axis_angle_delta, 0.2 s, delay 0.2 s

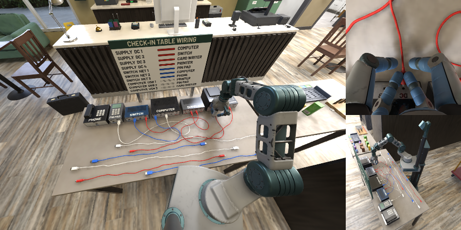R 591 23 39, 5 2 -100, 34 94 4, 23, tips 0 -28 157, 28 0 157, 0 14 159, -13 0 159. Base. Head 16 54. Camera 10 183 721, 57 16 -81, 27 -96 0

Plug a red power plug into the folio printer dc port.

position: 0.7 0.3 0.0; rotation: 0.27 -0.96 -0.10 0.3; gripper: 0.8; thumb: 0.0 -0.1 0.0; index: 0.1 0.0 0.0; middle: 0.0 -1.0 -0.5; ring: 1.1 0.0 -0.5
base: 0.0 0.0 0.0
